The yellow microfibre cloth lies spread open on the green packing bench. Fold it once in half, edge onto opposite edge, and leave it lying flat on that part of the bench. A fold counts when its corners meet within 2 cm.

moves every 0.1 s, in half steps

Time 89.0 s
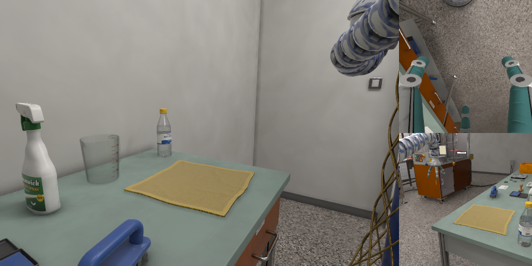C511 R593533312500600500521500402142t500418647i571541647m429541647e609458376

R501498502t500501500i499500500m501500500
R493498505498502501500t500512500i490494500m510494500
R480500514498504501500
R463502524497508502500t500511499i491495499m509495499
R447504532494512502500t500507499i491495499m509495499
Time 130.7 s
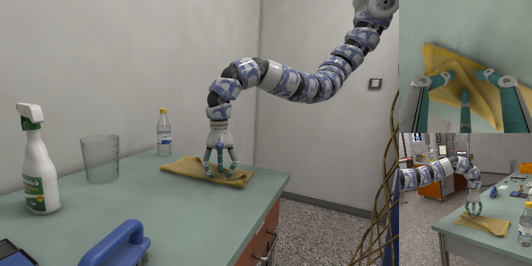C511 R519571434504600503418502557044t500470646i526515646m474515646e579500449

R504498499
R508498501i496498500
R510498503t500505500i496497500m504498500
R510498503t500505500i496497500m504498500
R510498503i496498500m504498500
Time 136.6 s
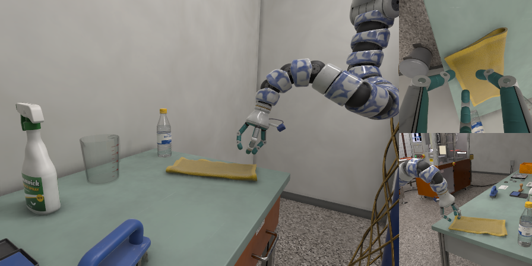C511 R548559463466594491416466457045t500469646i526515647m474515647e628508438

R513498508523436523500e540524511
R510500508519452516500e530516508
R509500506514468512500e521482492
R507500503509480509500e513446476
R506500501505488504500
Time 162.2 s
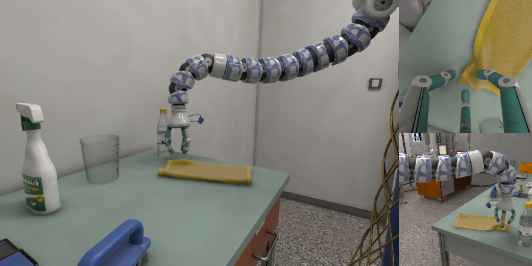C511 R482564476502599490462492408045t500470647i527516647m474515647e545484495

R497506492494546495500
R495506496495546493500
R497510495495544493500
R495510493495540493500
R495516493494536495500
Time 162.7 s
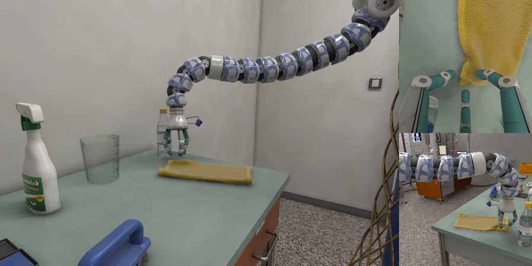C511 R480566475504599485433491426045t500470647i527516647m474515647e543484496

R498526494495524496500
R499534496496512498500
R502532496
R503524498
R502510499
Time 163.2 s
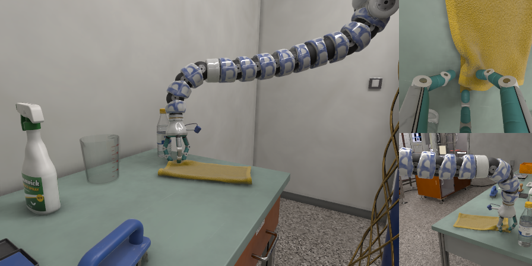C511 R480573474504598482428491432045t500470647i527516647m474515647e540483497

hold
hold
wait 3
R505498497t500503500i498498500m502499500
R505498494t500506500i496497500m504497500
R504498492i496497500m504497500
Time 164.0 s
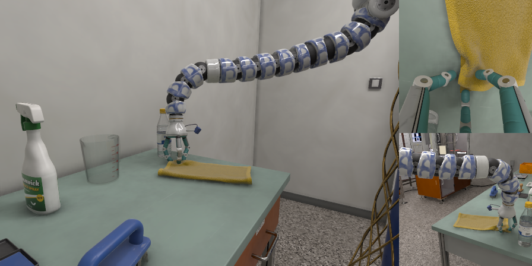C511 R480573474504598482428491432041t500473647i525514647m475515647e540484497

R503498490t500506500i495498500m505497500
R503498490t500506500i495498500m505498500
R506498491t500506500i495498500m505498500
R506498491t500506500i495497500m505497500
Rt500506500i495497500m505497500
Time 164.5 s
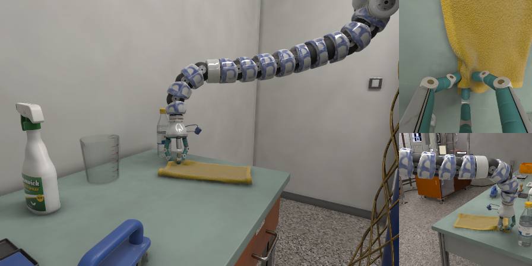C511 R480573472504598483428491432025t500482647i518511647m482511647e540484496

R503498493t500506500i495497500m505497500
Rt500506500i495497500m505497500
Rt500506500i495497500m505497500
Rt500506500i495497500m505497500
Rt500507499i494496499m505497499
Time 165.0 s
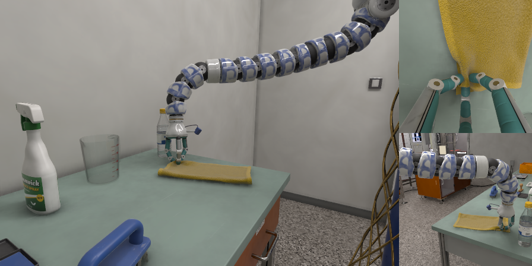C511 R480574472504598482428491432011t500488648i513509648m488507647e540484495

Rt500508499i494495499m506497500
Rt500503498i494495498m506496499
Rt500502498i498497499m506496499
R504496499t500508497i494495497m506496497
R503490498510498503500t500514494i488492493m512493493e504492488
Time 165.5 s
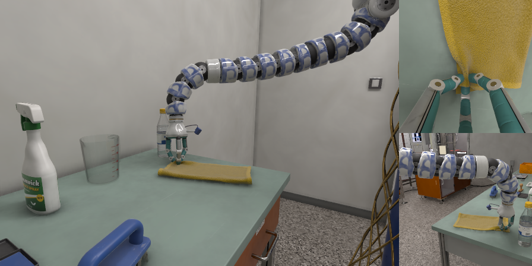C511 R480573472504598482428491432008t500489648i511507648m490506649e540484495

R499484496519494509500t500518491i482489488m517490488
R497480492526488513500t500519490i480487487m519488487
R498480494533484516500m519488487
R498484494538480515500
R498488497539480517500
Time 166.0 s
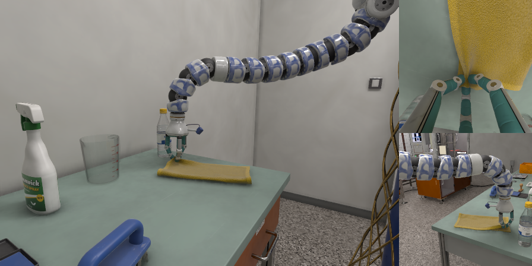C511 R479570471495600502435498424005t500492648i510508648m491506648e545485486

R493488497538480515500
R493490500535480512500
R493490500530484508500
R493492500522488507500i482487488
R497494500513494505500
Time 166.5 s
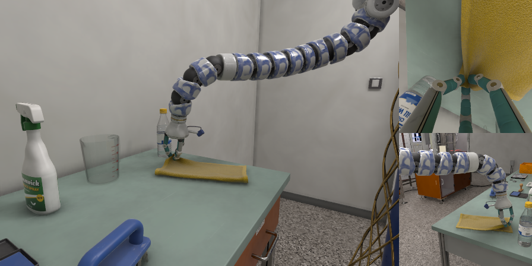C511 R476568472485596525445513417005t500492648i509508647m491506648e548482476

hold
hold
R502498499
R502498499
Rm500499498
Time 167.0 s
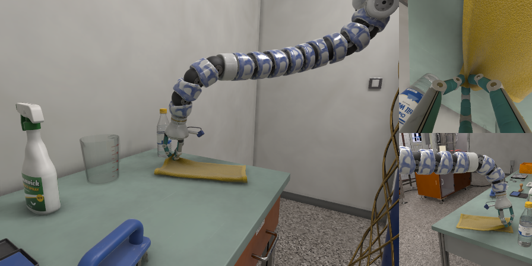C511 R476568472484595527446514417005t500492648i509508647m491506648e548482475

Rm496502500
hold
Rm496502500
Rm496502500
hold
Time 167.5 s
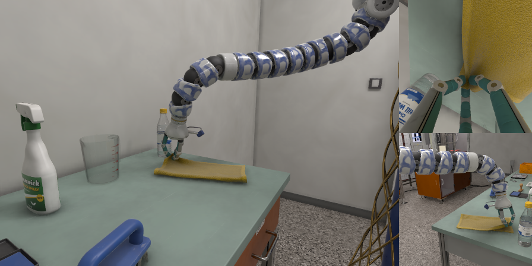C511 R476568472484595527446514417009t500494647i508510647m484509648e548482475

Rm496502499
Rm496502499
hold
Rm496502499
Rm497502499
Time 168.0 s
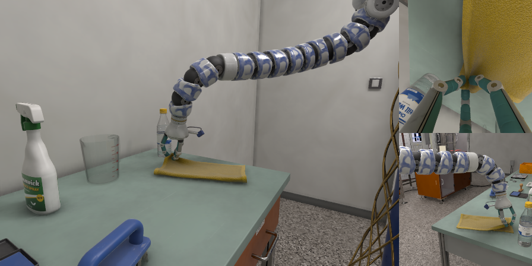C511 R476568472484595527446514417012t500494647i508510647m479512647e548482475

Rm496502499
Rm495503500
Rm495503500
Rm494504500
Rm494504500
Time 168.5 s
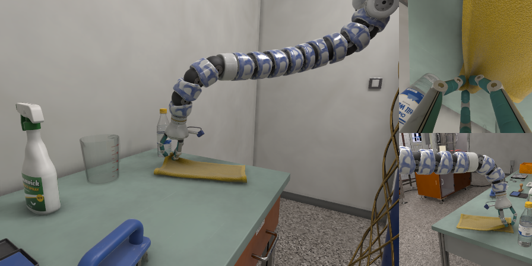C511 R476568472484595527446514417017t500494647i508510647m473516646e548482475

Rm494504500
R503498500m494504500
Rm493504500
Rm493504500
hold
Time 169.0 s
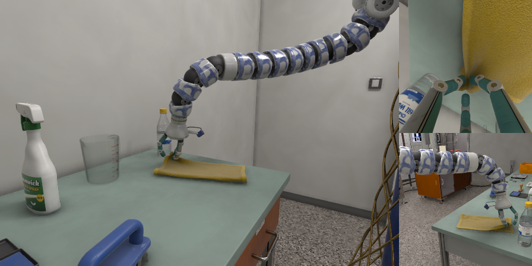C511 R476568473484595527446514417025t500494647i508510647m463521646e548482475

hold
hold
Rt500496499i506498500
hold
Rt500496499
Rt500496499i505500500
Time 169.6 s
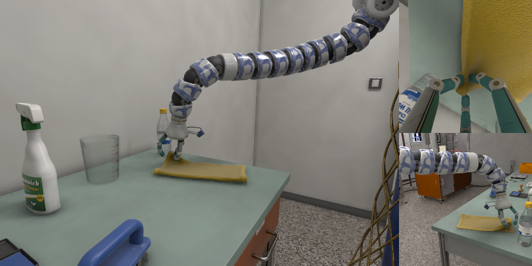C511 R476568473484595527446514417031t500489647i513508647m462522646e548482475

Rt500496499i504501499
Rt500496499i504502499
Rt500496499i504502499
Rt500496499
Rt500495499i504502499
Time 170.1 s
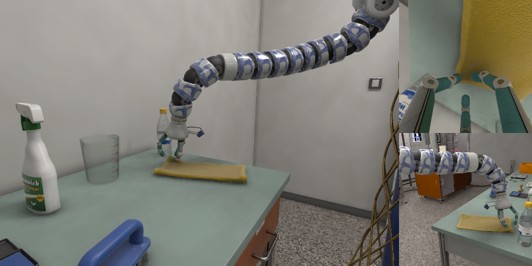C511 R476568473484595527446514417039t500483645i518510646m462522646e548482475

Rt500493500i505503500
Rt500492501i505503500
Rt500491501i506504501
Rt500491501i506504501
Rt500491501i506504501
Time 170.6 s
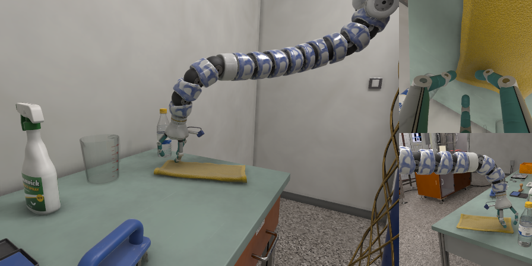C511 R476568473484595527446514417053t500470646i526515646m462522646e548482475

Re502510496
Re510524490
R503498498t500499500e512530486
Re510534483
Re507530483
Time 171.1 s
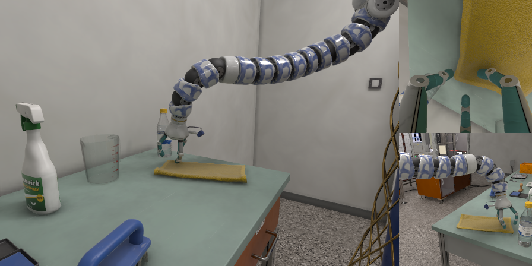C511 R476568473484595527446514417059t500466647i529517647m462522646e550487473

Re507528483
Re508522484
Re504522485
hold
Re502518486
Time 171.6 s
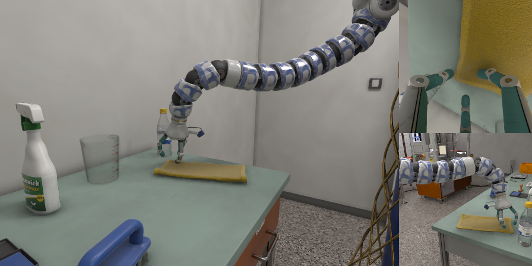C511 R476569473484595527446514417059t500466647i529517647m462522646e552492470

hold
R503498498e505518487
R503498500500500500500e501514492
R503498498e500514490
Re500512493
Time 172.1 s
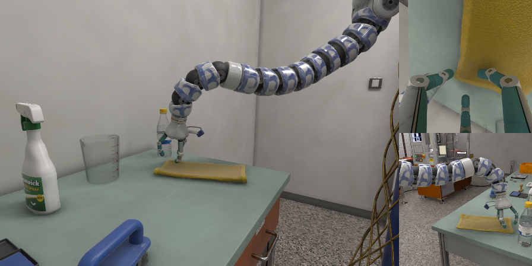C511 R476568473484595526446514417059t500466647i529517647m462522646e553496467

hold
hold
Re498506494
hold
R502498499
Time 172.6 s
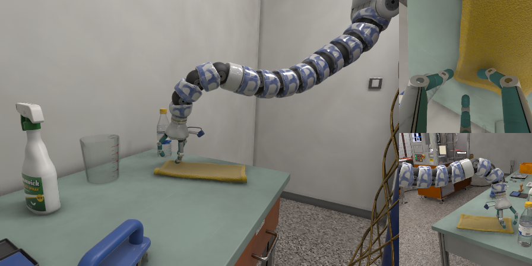C511 R476569472484595527446514417059t500466647i529517647m462522646e553498466

hold
Re499506496
R503496498
hold
R502496499
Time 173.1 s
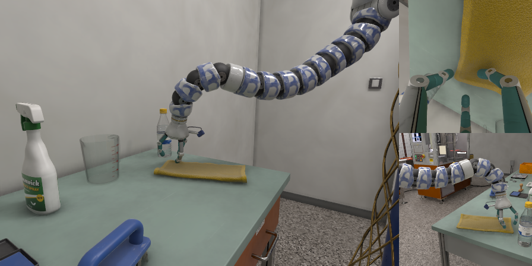C511 R476568473484595527446514417059t500466647i529517647m462522646e553500465

hold
R502498499
hold
hold
R502498499
Re499496491
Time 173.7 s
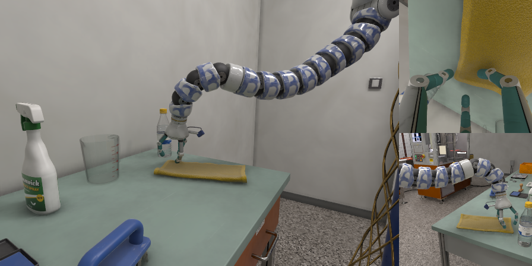C511 R476569473484595527446514417059t500466647i529517647m462522646e553499465

hold
hold
R502490499e500484490
Re499484491
R503496498
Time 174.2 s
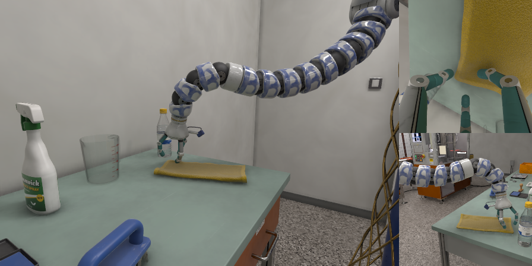C511 R476568473484595527446514417059t500466647i529517647m462522646e553498464

Re499488491
R503498498
R503496498e498480487
Re499480488
R503498500
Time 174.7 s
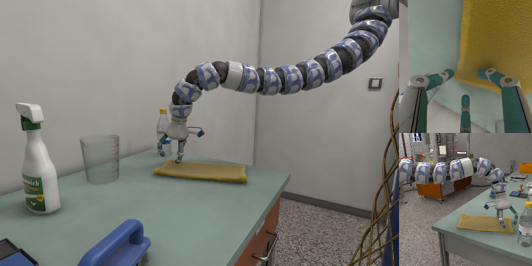C511 R476569473484595527446514417059t500466647i529517647m462522646e554496462

Re498478487
Re496472483
Re495468479
Re496470481
Re495468479
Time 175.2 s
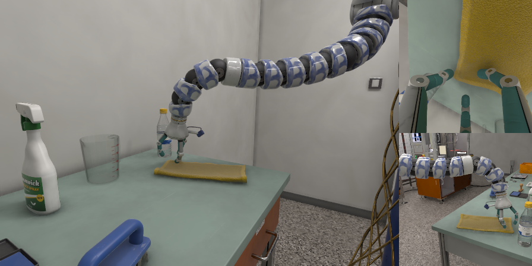C511 R476568472484595527446514417059t500466647i529517647m462522646e553491459

Re493466480
R503494498500498500500t500504500i497498500m505497500e493462480
R506474498498492497500m510494500e496462491
R512456496494484495500m510494500e504466502
R515446497493474493500m501499500e511472512
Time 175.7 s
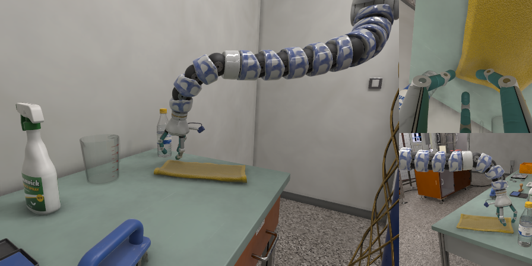C511 R477564472484596523452513413048t500470647i526515647m470518647e553483457

R519452496490464490500t500507498i491495497m505497498
R522458497491460487500t500499500i500499500m504498500
R525464497491458487500t500503499i495497498m507496499
R524466496490456490500t500496501i504502501m502499501
R525468494489456491500t500498501
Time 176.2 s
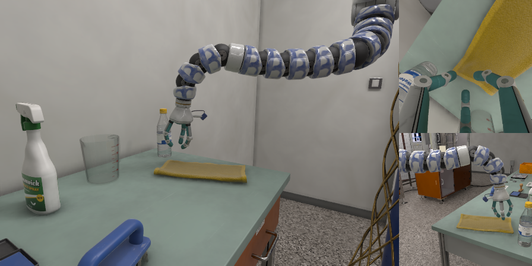C511 R481555471486598512482509402041t500471646i523513646m474515646e557480463

R525470494490456492500
R527474496491456491500
R524472496494458495500
R523474494492460496500
R527478493495460496500e509516550
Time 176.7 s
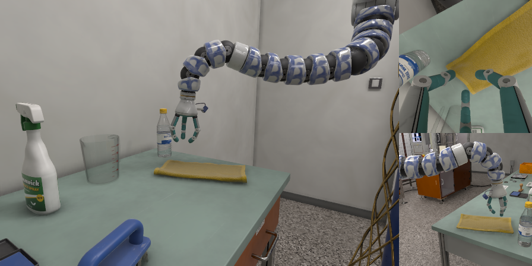C511 R487550470489599502515503401044t500470647i526515646m474515647e560482473

R529476492495458496500
R531476493498456497500
R533474491499454498500
R534474493503456500500
R536472492503458500500
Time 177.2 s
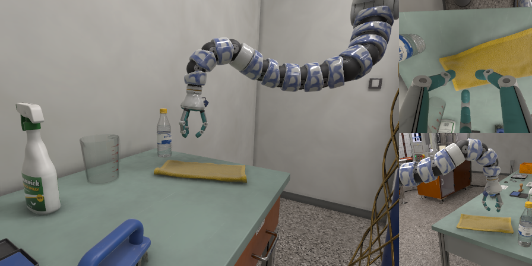C511 R493544469490599498547503412044t500470647i526515646m474515647e563485484

R534476493503466500500
R527480493502474499500
R519486496502484499500
hold
hold
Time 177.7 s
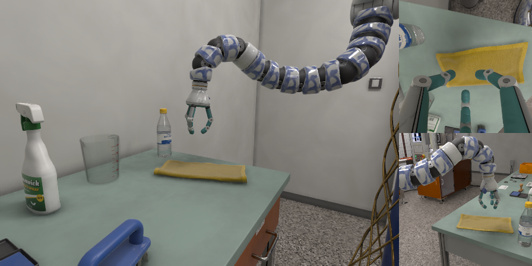C511 R498541468490599498560505420044t500470647i526515646m474515647e565485490

hold
hold
hold
hold
hold
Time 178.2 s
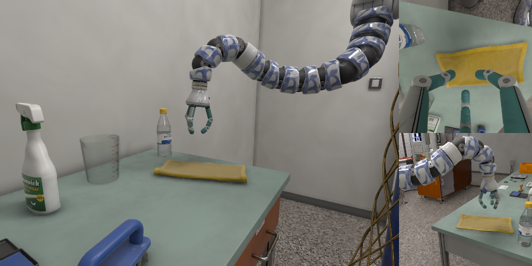C511 R498541468490600498560504420044t500470647i526515646m474515647e565485490

hold
hold
hold
hold
hold
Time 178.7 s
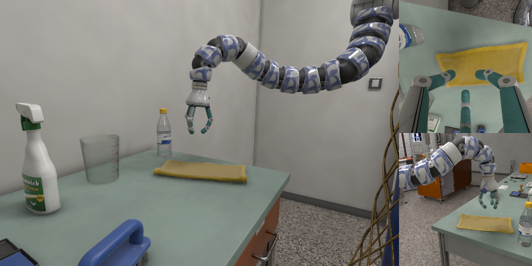C511 R498541468490600498560504420044t500470647i526515646m474515647e565485490

done
